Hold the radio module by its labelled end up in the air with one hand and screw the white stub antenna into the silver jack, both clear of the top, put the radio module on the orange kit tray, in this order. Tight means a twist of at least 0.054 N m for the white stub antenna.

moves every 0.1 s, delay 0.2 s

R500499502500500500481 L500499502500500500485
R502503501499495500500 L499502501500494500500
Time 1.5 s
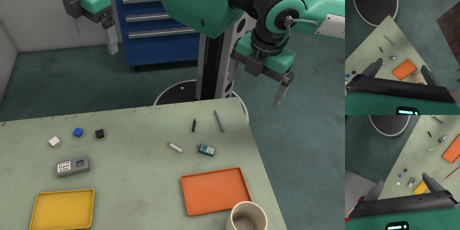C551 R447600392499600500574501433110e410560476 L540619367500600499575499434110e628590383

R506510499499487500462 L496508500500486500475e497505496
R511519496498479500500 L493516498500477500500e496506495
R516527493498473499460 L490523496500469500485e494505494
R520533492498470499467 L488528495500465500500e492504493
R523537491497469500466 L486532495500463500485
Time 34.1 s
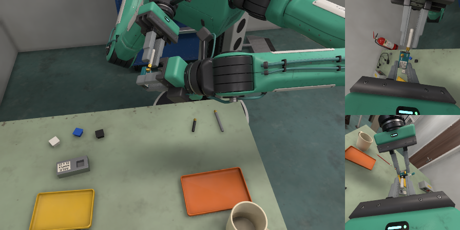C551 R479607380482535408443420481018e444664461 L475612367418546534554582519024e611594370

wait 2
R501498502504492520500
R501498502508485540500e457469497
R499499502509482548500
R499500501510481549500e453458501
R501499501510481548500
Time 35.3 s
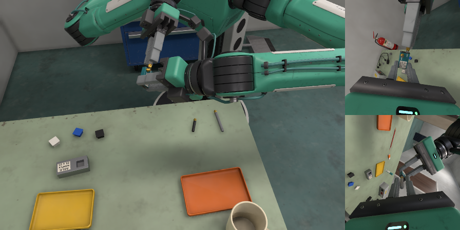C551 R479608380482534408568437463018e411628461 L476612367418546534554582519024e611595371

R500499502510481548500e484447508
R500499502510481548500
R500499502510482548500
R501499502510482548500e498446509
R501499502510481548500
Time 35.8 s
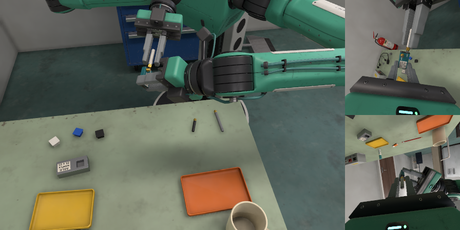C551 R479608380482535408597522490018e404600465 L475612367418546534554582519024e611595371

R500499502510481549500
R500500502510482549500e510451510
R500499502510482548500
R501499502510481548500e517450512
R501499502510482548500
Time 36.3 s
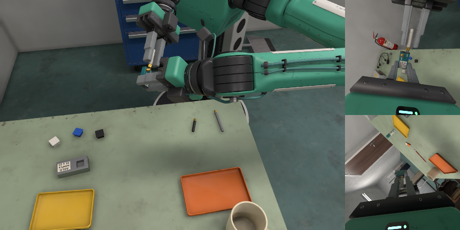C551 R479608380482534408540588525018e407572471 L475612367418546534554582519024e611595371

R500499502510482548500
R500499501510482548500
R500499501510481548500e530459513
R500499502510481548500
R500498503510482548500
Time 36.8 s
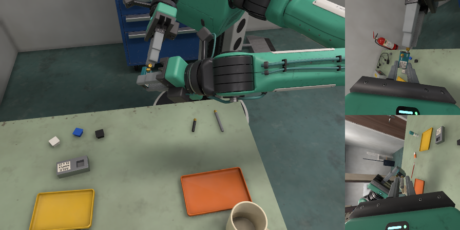C551 R479608380482535408448576539018e420548478 L475612367418546534554582519024e611595370

R500499502510482548500e542464513
R500500502509481548500
R500499502509482545500
R499499502506490528500
R499499502502497510500
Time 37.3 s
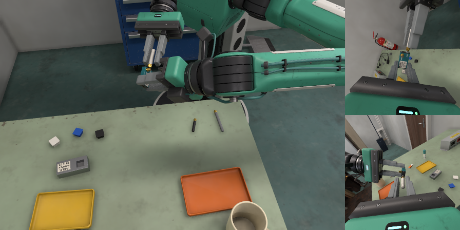C551 R479608380482535408402498518018e442530485 L476612367418546534554582519024e611595370

hold
R499499501500500500482
hold
hold
hold
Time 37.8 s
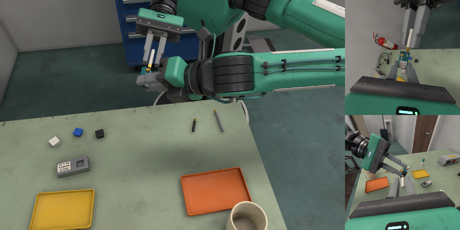C551 R479607380481535408403481512009e445528486 L475612367418546534554582519024e611595370

R501500502499501496500
R501500502496507479500
R501499501492514462500e462524488
R500499501491517453500
R500499501490518451500
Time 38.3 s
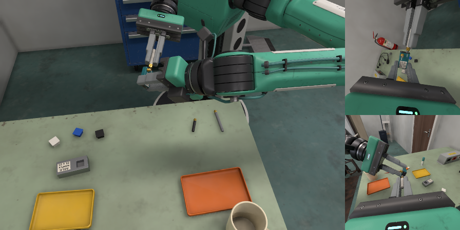C551 R479607380481535408402500521008e437533483 L476612367418546534554582519024e611595370

R501499502490518450500e459538485
R501499502490518450500
R501499502490518451500
R500499501490518451500e470546487
R500499501490518451500
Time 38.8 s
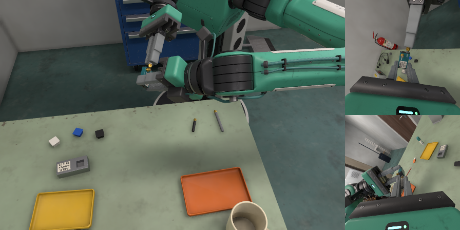C551 R479607380481535408451578540008e417553476 L476612367418546534554582519024e611594371

R500499502490518450500
R500499502490517451500e480549489
R500499502490517452500
R501499502491518451500
R501499502491518451500e492553489
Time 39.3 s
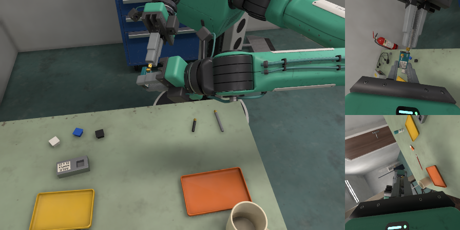C551 R479607380482535408544587524008e406578469 L475612367418546533554582519024e611594371

R500499501490518451500
R500499502490518451500e500553491
R500499502490518451500
R501499502490518452500
R501499502490518452500e513554492
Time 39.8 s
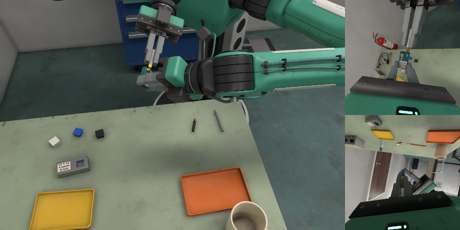C551 R479607380482535408597519488008e405606464 L476612367418546534554582520024e611595371

R500499501490518451500
R500499502490518452500
R500499502490518452500e525553496
R501499502489518451500
R501499502490518452500e534548498
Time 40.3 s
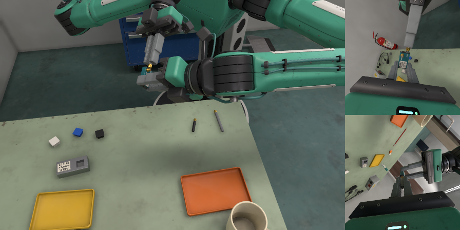C551 R479607380481535408565434462008e415635460 L476612367418546534554582519024e611595371

R501499501490518452500
R500499501490518452500e542543500
R500499501489518451500
R500498501490517454510e546534502
R500498502494511472500
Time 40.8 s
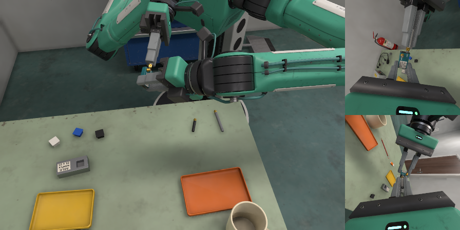C551 R479608380482535408475408470008e437659460 L476612366418546534554582520024e611594371

R500499502497504490500
hold
R500499501
hold
hold
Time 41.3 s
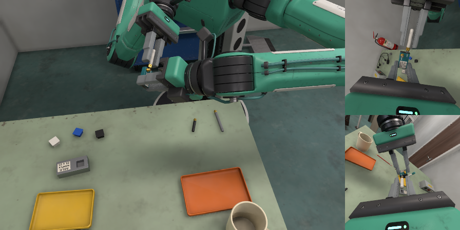C551 R479608380482535408442421482018e444664461 L475612367418546534554582519024e611595370

hold
hold
R500499502504492520500
R500499502508484540500e457471498
R499499502510481548500
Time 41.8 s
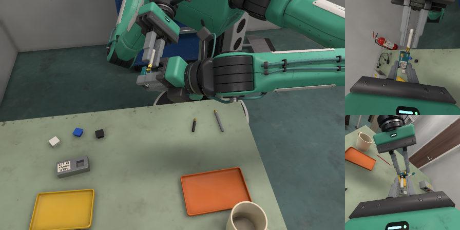C551 R480608380482535408451415478018e441662460 L476612367418546534554582519024e611595370

R500499502510481549500e453457500
R501498502510481549500
R501498502510481549500e461451503
R500499502510482548500
R500499501510482548500e470448505
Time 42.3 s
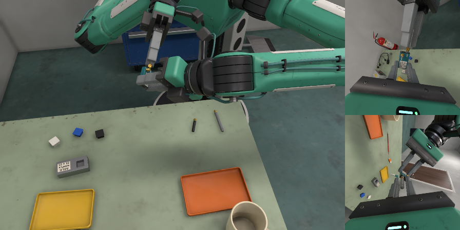C551 R479607380482534408544419461018e418639460 L476612367418546534554582519024e611595371

R500499501510481548500
R500499502510481548500
R501499502510481548500e484445507
R501499502510481548500
R500499502510482548500
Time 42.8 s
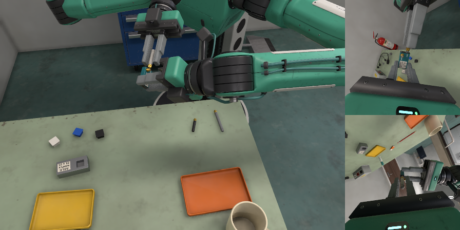C551 R479608380482534408598494479018e405611463 L475612367418546534554582519024e611595371

R500500502510482548500e499446509
R500499502510481548500
R500498502510481548500
R501499502510482548500
R501499502510482548500e514450510
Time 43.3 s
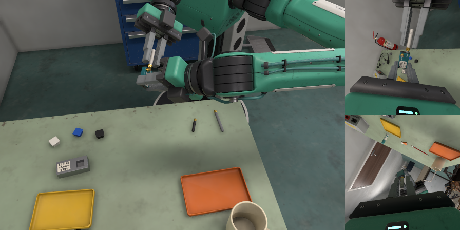C551 R479607380482535408565574515018e404582469 L476612367418546534554582519024e611595371

R501500502510481549500
R500499502510481548500
R499499502510482548500e524455512
R500499502510482548500
R501499502510481549500
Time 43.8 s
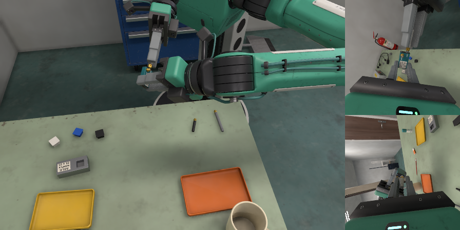C551 R479608380482535408476589539018e414557475 L475612367418546534554582519024e611595371

R500499502510481548500e534461513
R500499502510481549500
R500499502510482548500
R500499502509482548500e545468512
R500499502509483545500
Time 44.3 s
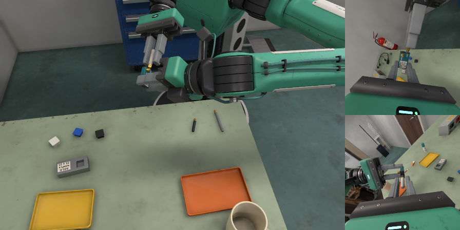C551 R479607380482535408407525528018e433536482 L476612367418546534554582519024e611595370

R500499502506489529500
hold
hold
R499500501500500499482
hold
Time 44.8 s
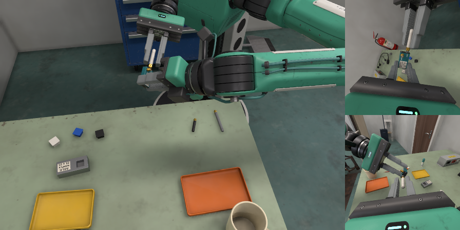C551 R479607380482535408403481512018e445528486 L475612367418546534554582519024e611594370

hold
R501499502
R501499502499501497500
R500499502496507480500
R500499502492514461500
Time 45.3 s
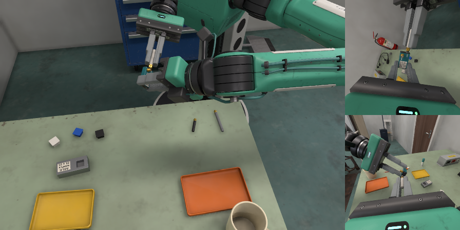C551 R479607380481535408402483514008e445528486 L476612367418546534554582519024e611595371

R499499501490518451500e452533485
R500499501490519449500
R501498502490518450500
R501499502490518450500e462543486
R500499502490518449500
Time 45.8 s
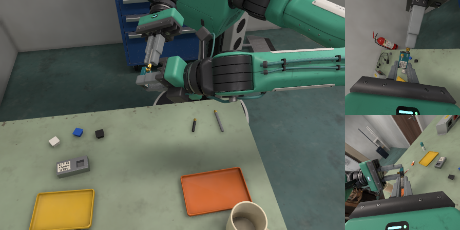C551 R479607380481535408430561538008e423545479 L475612367418546534554582520024e611594370

R500499502490519450500
R500499502490519450500e475547487
R500499501490518450500
R500499502490518450500e482549489
R500499502490519450500
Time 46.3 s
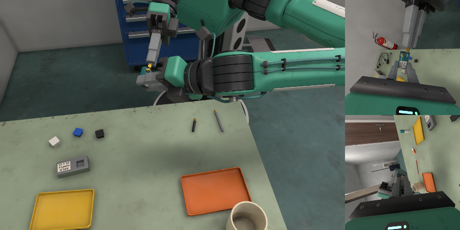C551 R479607380482535408522593531008e408569471 L475612367418546534554582519024e611594371

R501499502490519450500
R501499502490519450500e493555489
R500499502490518450500
R500499502490518450500e502554491
R500499502490519450500
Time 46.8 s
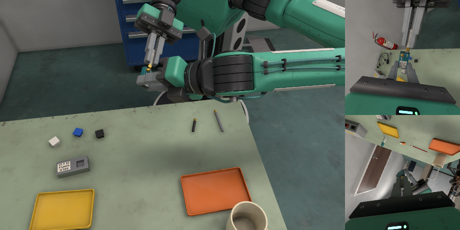C551 R479607380482535408593538496008e404597465 L476612367418546534554582519024e611594371

R501499502490519450500
R501500502490519450500e514556493
R501499502490518450500
R501499502489518450500
R501499502489519451500e530553495
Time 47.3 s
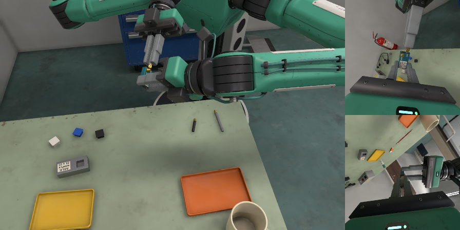C551 R479607380482535408577447464008e411627461 L476612367418546534554582519024e611595371

R501499501490519451500
R501499501490518450500e539548498
R501499501489518450500
R501498502490518451500e546541500
R501498502491516458500
